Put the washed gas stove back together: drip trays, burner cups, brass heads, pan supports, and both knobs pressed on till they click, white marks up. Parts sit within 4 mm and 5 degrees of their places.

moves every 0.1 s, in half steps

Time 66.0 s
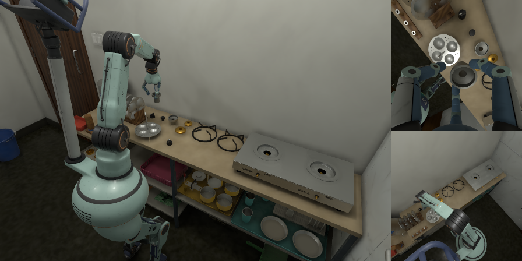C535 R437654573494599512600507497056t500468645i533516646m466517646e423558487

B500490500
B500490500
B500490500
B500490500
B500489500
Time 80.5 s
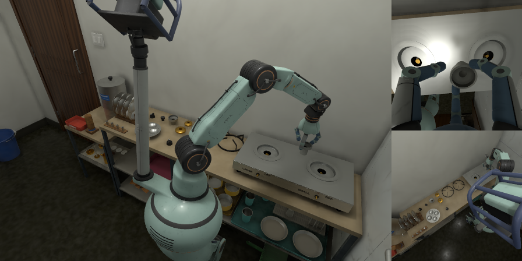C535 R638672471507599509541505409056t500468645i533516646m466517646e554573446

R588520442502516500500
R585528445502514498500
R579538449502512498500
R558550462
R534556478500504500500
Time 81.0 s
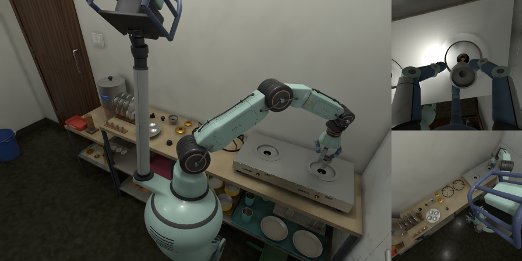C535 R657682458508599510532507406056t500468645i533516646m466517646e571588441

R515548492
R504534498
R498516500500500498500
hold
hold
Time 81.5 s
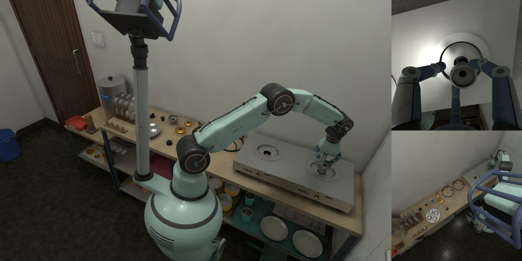C535 R658688458508599509531506405056t500468645i533516646m466517646e573592441

R500500500
hold
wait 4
R505500508
R507500511500500502500
R505504510
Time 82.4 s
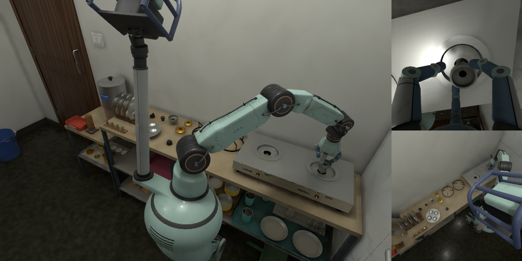C535 R659688459508599509531507405056t500468645i533516646m466517646e574594441

R502510504
R500516500
R500520500
R500524500
R500526500
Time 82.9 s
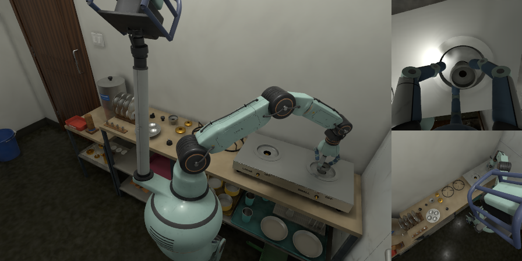C535 R659694459507599509531507405056t500468645i533516646m466517646e576596441

R500526500
R500522500
R500516500
R500510500
R500506500
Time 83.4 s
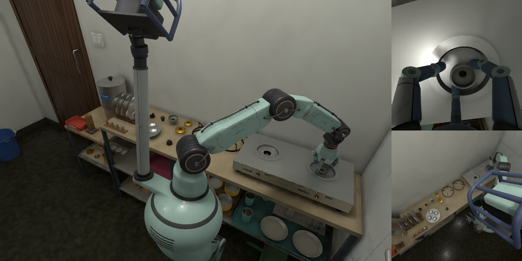C535 R659698459507599509531507405056t500468645i533516646m466517646e577599442

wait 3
Rt500497500i495500499m505500499
Rt500492501i501503500m500503500
Rt500489502i504506501m497505501
Ri505506500m496505500
Ri504505500m496504500
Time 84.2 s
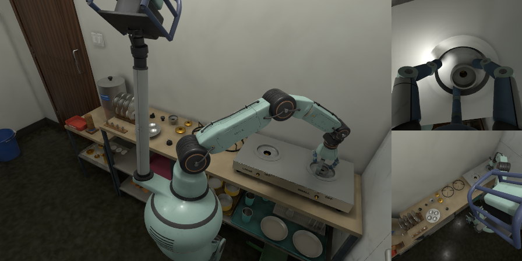C535 R659698459508599509531507405068t500459647i537521647m463521646e577599442

Rt500496500i502502500m498502500
Rt500496500
Rt500495500i500499500
Rm500499500
Rt500495501
R498500500
Rm501500500
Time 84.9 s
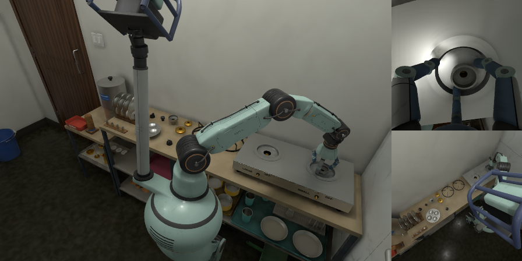C535 R659699459507599510531507405074t500454647i539522646m461522647e577599442

hold
Rt500501500
hold
R500488500
R500466500t500502499
R489446507498498498500t500489499i511507500m489506500
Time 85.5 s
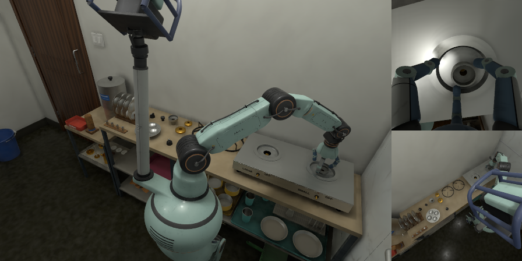C535 R659695459508599509531507405073t500455647i539522646m462522647e576597442

R466438520498494496500t500488500
R442452538497488494500
R421478553497484492500
R410498562497480490500m498501500
R406502562499478490500
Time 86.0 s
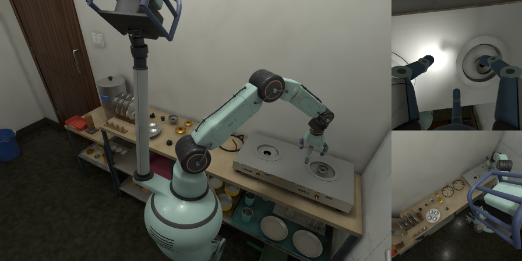C535 R643686470513599508542502409097t500443647i549529646m451528647e562580447

R404502564499476492500
R406502562499476492500
R408502562499474492500
R408502562501474492500
R406502562501472492500
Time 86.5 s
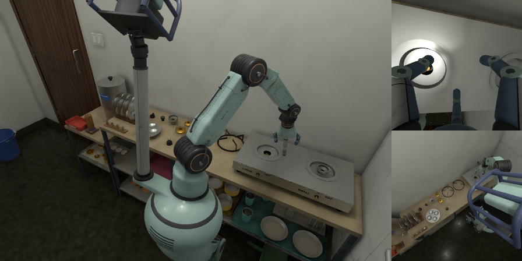C535 R617687487520597512563496422098t500443647i549529646m451528647e545568453

R408502562501472492500
R406502562503470494500
R408502562503470494500
R408502562503470494500
R408502562505468493500
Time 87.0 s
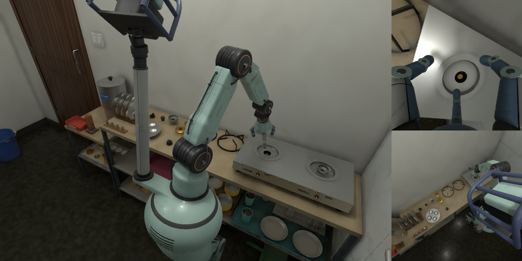C535 R592687504523595520581492442098t500443647i549529646m451528647e532563456

R406502562505466493500
R408502560505468493500
R406502562506468495500
R408502562506468495500
R408502564508466495500
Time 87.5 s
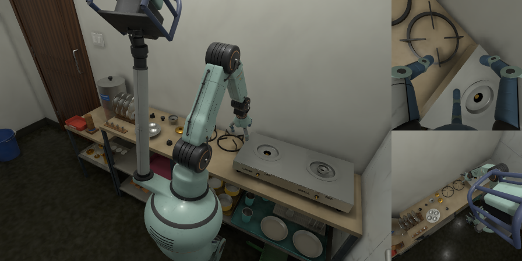C535 R567688521522593531594488469098t500443647i549529646m451528647e523560459

R406502564508466495500
R404502562508468495500
R404502564508468495500
R404502564508468497500
R402500567508470497500
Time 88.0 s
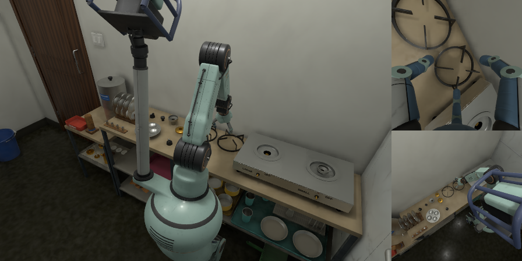C535 R542689538515589543599485498098t500443647i549529646m451528647e516561464

R402500567508470497500
R402500567508470497500
R402502565508470497500
R400502565510472497500
R400502565510472497500
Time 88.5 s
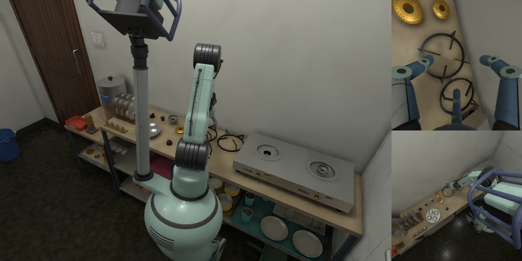C535 R517689556505585552595480524098t500443647i549529646m451528647e509565473

R402502563510474497500
R402502563510474497500
R404502562510476497500
R404504562510476497500
R404504560510476497500
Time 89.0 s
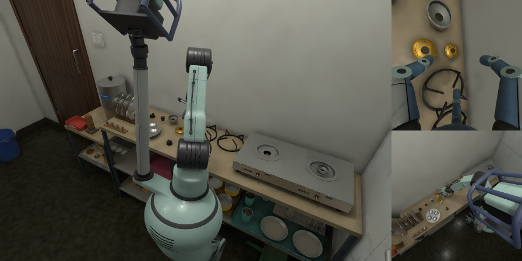C535 R492690573494581559586474544098t500443647i549529646m451528647e501571482

R404506562510478499500
R406508562510478499500
R413510555508480497500
R426512546508484497500
R443512536508490499500
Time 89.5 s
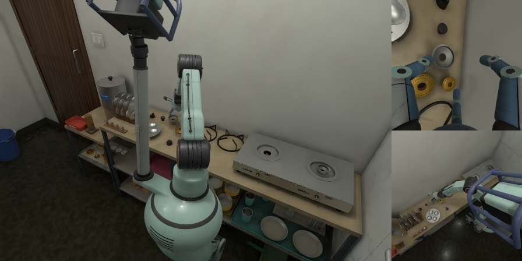C535 R469692589485577562576469557098t500443647i549529646m451528647e492581491

R461510526506492499500
R477506514
hold
hold
R498500500
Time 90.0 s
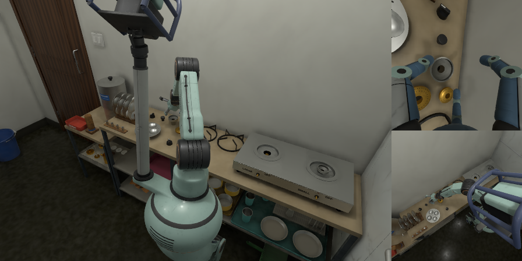C535 R463694593483575564573467559098t500443647i549529646m451528647e489584494

hold
hold
hold
R500518504
R499538510
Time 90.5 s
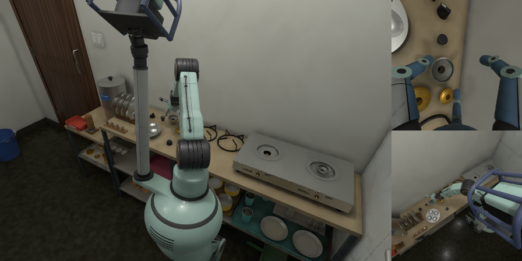C535 R463697593483575564573467559098t500443647i549529646m451528647e489585495

R496552517
R496554517
R497544514
R499530508
R498514504
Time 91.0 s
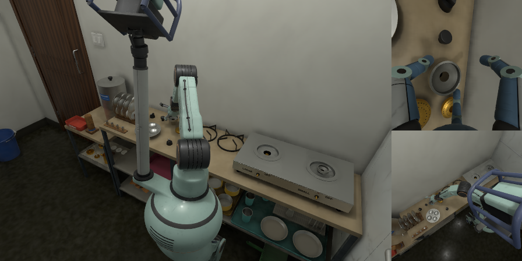C535 R462708597483575564573467559098t500443647i549529646m451528647e487595501

hold
hold
Rt500507500i495497500m505497500
Rt500513500i489494500m510494500
Ri489494500m510494500
Rt500503500i496497500m504498500
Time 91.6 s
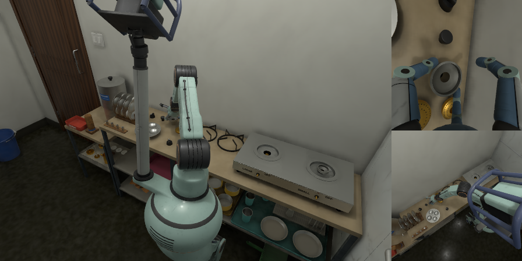C535 R462708597483575564573467559080t500452647i541524646m457525647e487596501

Rt500498500i496497500m499500500
Rt500503499m504497499
Rt500508499i493496499m508494499
Rt500507499m509494499
Rt500508499i494497499m510494499
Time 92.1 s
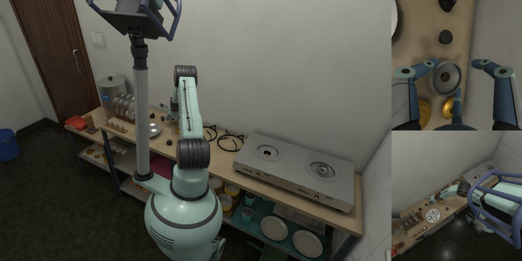C535 R462708597483575564573467559074t500453647i534520646m459525647e487596501

R500494500m509493499
R500486500t500508499m508492499
R500478500m506491499
R500474498
R500472498
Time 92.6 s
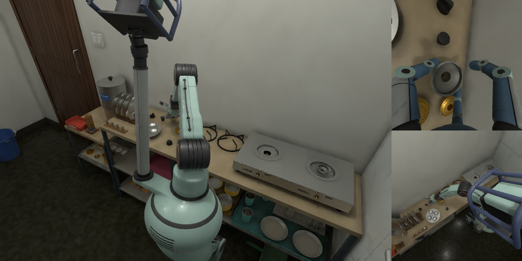C535 R462704597483575564573467559070t500454647i531518645m461526647e487593500

R500474500
R500486500
hold
R500498500
Rm506490499
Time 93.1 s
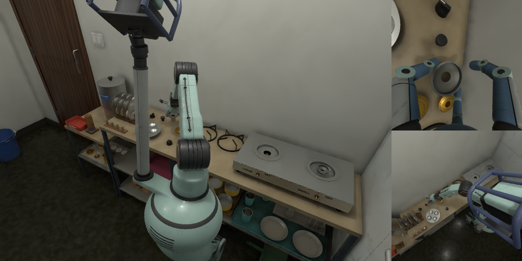C535 R462700597483575564573467559070t500454647i531518645m460526647e488591498

R502496500
R506478497
R513460491500502500500
R539454472500506502500
R565460451500512502500
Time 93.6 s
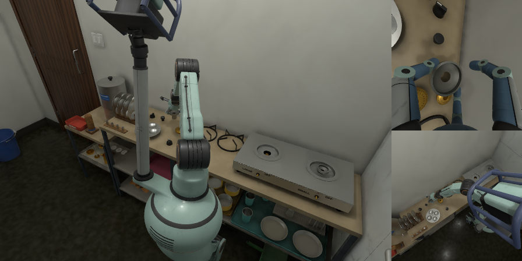C535 R466694594484575564575467558071t500453647i531518645m460525647e490585494

R582468439498514502500
R588480436498516502500
R592488436498518500500
R594490434498520500500
R590490434498520500500
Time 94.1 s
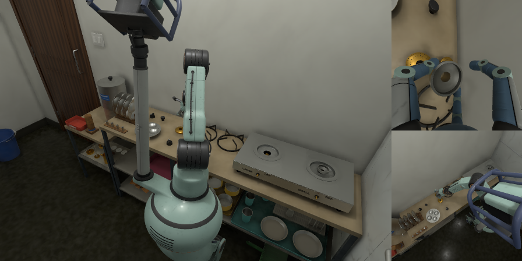C535 R489688577493575566583469545071t500453647i531518645m460525647e500572483

R592490434500520500500
R592490434500522500500
R592492434498522500500
R592492434498524500500
R590492436498524500500
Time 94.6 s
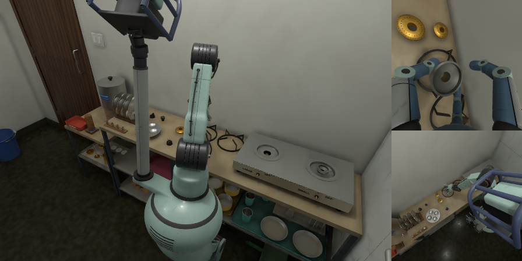C535 R514685558505575566591470528071t500453647i531518645m459525647e508564471

R590492436500524500500
R590492434500526500500
R592490434498526500500
R590490436498526500500
R592490436500528498500
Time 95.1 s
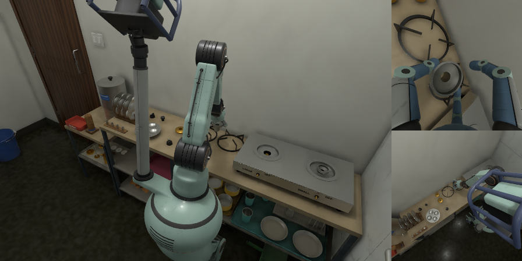C535 R538683541519575563595470506071t500453647i531518645m459525647e513559461

R592492434500528498500
R592492434498530500500
R590490436498530500500
R592490434498530498500
R594492434500530498500
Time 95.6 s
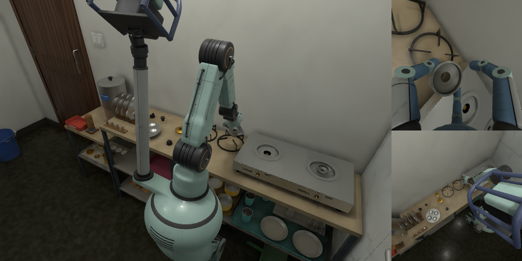C535 R563680522535576555594470481071t500453647i531518645m459525647e517556453

R590490436500530498500
R592490436498530498500
R592490436498530500500
R592492436500530500500
R594492434500530498500
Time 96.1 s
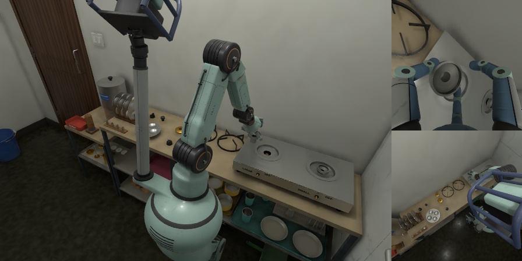C535 R587678504549576543585470457071t500453647i531518645m459525647e522556448

R590498436498528498500
R571518450498522498500
R547540467500514500500
R526544483
R510534495
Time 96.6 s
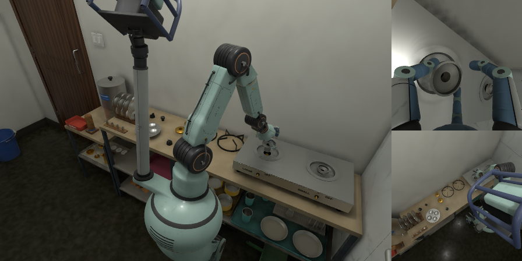C535 R603684493555576535577470443071t500453647i531518645m459525647e531560451

R500516500
R498506500
hold
hold
hold
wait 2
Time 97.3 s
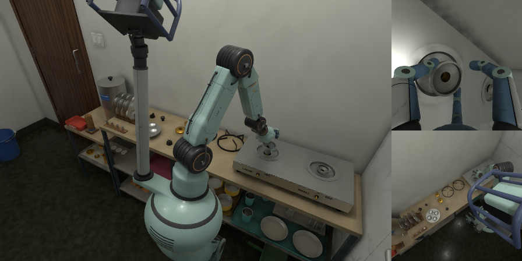C535 R603686493555576534577470443071t500453647i531518645m459525647e533561452

R500498500498498498500
R500500500
R500504500498498498500
R500508500
R500514500
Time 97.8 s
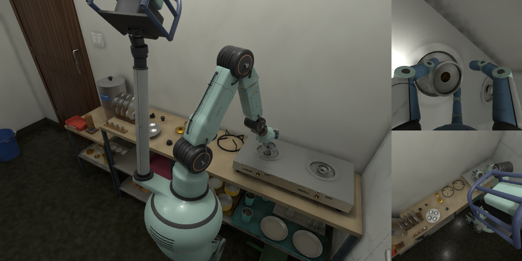C535 R603687493556576534577468445071t500453647i531518645m459525647e534562452

R500520500
R500524500
R500526500
R500524500
R500522498
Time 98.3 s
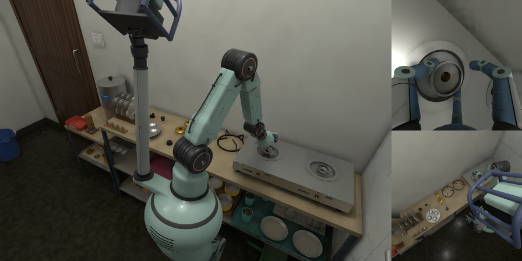C535 R603694493556576534577468445071t500453647i531518645m459525647e538566456

R500518500
R500512500
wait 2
Rt500506500m505493499
Rt500502500m502497500
Rt500499500i501501500m499501500
Rt500497500i503502500m497501500
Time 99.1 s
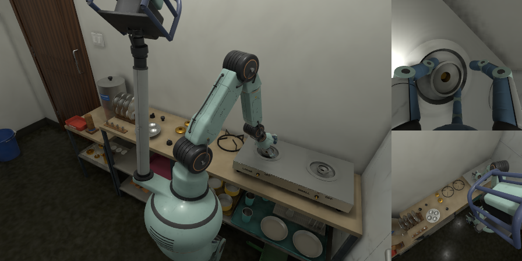C535 R603696493556576534577468445073t500452647i531519645m459526647e540567457

Rt500495500i505503500m496502500
Rt500492500i513507501m492503500
Rt500496500m495502500
Rt500499500i509505501m499499500
hold
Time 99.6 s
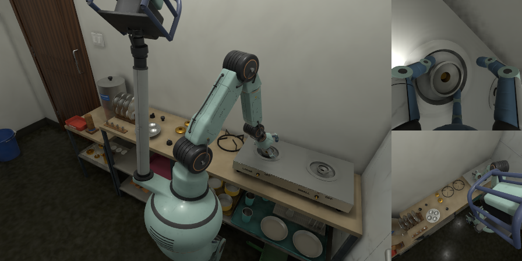C535 R603696493556576534577468445090t500446647i545526647m453527647e540567457

Ri502501500
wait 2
R496478498
R490456499500498500500t500495500i505503500m496502500
R469446507500492500500
R446452524500486500500
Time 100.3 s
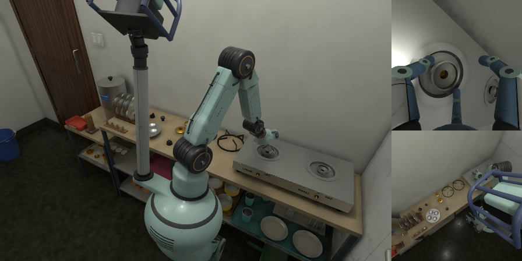C535 R600688493555576536579468447097t500443647i549528647m451528647e533562453

R426474540500480502500
R415500551498476502500
R408512558500472500500
R410514558500472500500
R408514558500470502500
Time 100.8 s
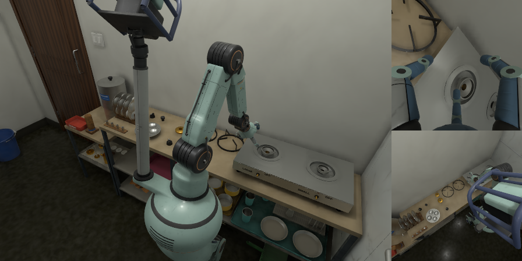C535 R577687507546576546588467466100t500442647i550529647m450529647e524559454

R408512558500470502500
R408512558500470502500
R410514558500470502500
R408514560500470502500
R408512560502470502500
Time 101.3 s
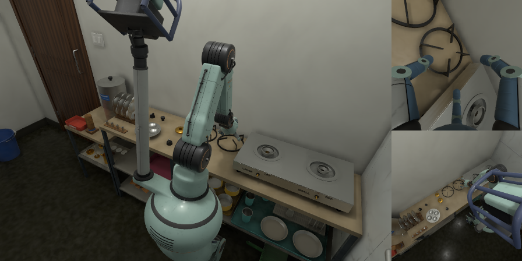C535 R552690523531577556594468491100t500442647i550529647m450529647e519560461

R408512558502470502500
R408514558500470502500
R410514558500472502500
R408512560500472502500
R408512558500472500500
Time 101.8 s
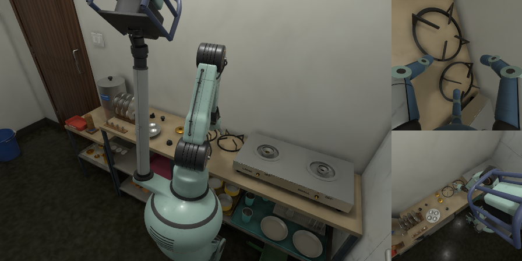C535 R527694539515577562594469516100t500442647i550529647m450529647e513564470

R408512558500472500500
R408514558500474500500
R408514558500474502500
R408514560500476502500
R410514558500476500500
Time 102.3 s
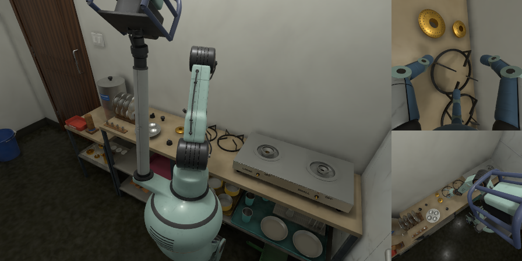C535 R502698555500577564587469538100t500442647i550529647m450529647e505570479

R411518556500478500500
R413520553500480500500
R425520548502482500500
R436520541502484500500
R455516527500490500500
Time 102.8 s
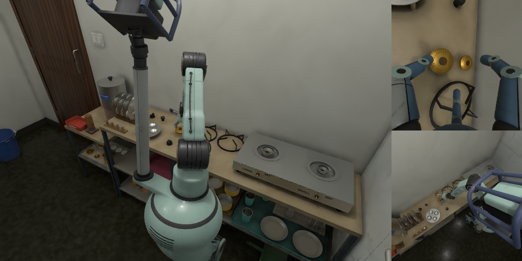C535 R480703568489577563579468553100t500442647i550529647m450529647e496578489

R472510517500494500500
R487506507
hold
hold
hold
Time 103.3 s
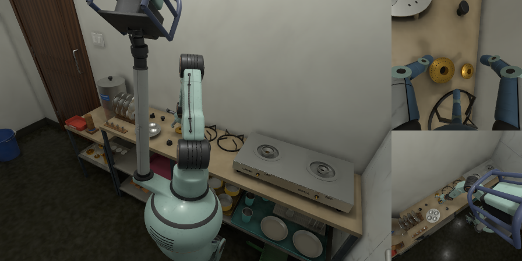C535 R476704571487577562577468555100t500442647i550529647m450529647e494580491

R501516506
R499536512
R500550516
R500550516500502500500
R499542512
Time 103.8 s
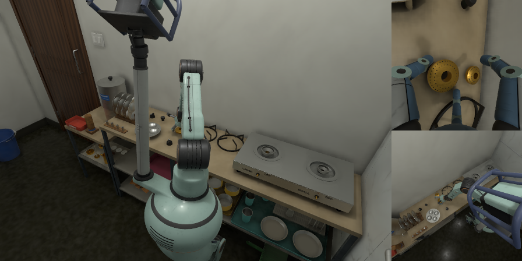C535 R476715574488577562578468554100t500442647i550529647m450529647e493588497

R499528508
R498514502
R500508500
Rt500513500i490494500m509493500
hold
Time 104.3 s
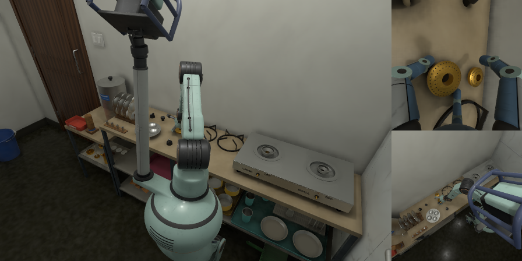C535 R476717575488577562578469554089t500448647i546527647m455528647e493590498

Ri490494500m509493500
Rt500498500i499499500m500498500
Rt500501500i497498500m505496500
Rm505495499
R500498500t500507499i493496499m509493499
R500494500t500508499i493496499m509493499
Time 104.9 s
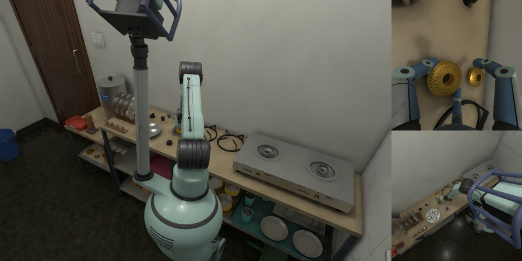C535 R476717575488577562578468554077t500451647i537521646m459526647e493591499

R500484500t500509499m509493499
R500474500
R500470500
R500470500
R500478498t500507499m507491499
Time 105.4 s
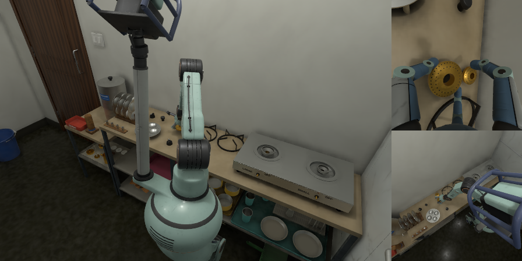C535 R476711575488577563578468554074t500452647i533519646m459527647e493586496

hold
R500498500
hold
hold
R504478498
R513456491
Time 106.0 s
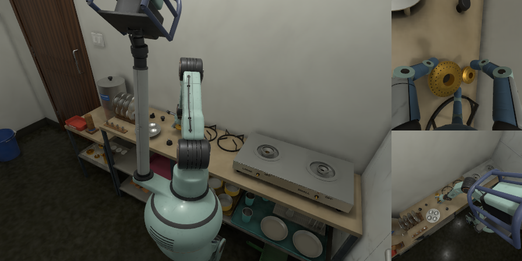C535 R476709575488577563578468554074t500452647i533519646m459526647e494584494

R541448474500508502500
R568456457500514502500m507490499
R585466447500518500500
R592472442498520500500
R594478440498522500500
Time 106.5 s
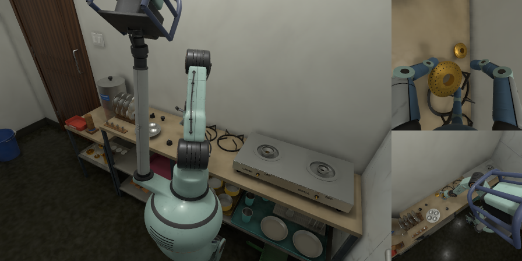C535 R494698563495577564584469544074t500452647i533519646m459526647e502572483

R594482440500524500500
R594484440500524500500
R596484440498526500500
R594484442498526500500
R594486442500526500500
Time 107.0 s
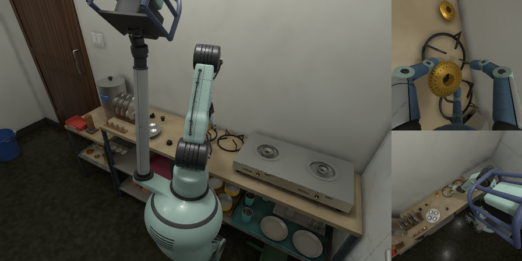C535 R520693547509577563592470524074t500452647i533519646m459526647e511565472

R594486442500528498500
R596484440498530498500
R596484440498528500500
R594484440500528500500
R596484440500530498500
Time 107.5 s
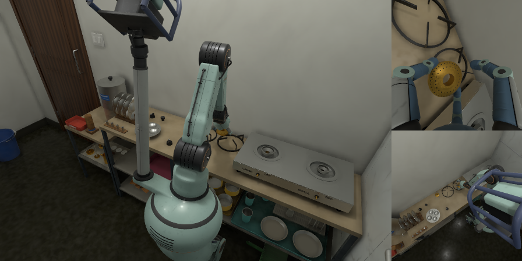C535 R545689530524577559595470500074t500452647i533519646m459526647e517560462

R594484442498530498500
R592486442498530498500
R596484442500532498500
R594484442500532498500
R596484442498530498500
